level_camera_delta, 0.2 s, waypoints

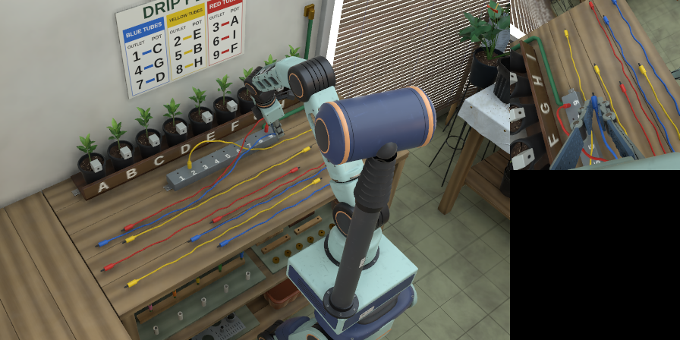R 126 1348 1427, 27 93 24, 46 9 -88, 12. Base. Camera 1486, 3 73 68, 100 -4 0

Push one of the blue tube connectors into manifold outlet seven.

R481485510493504518488 B500500500
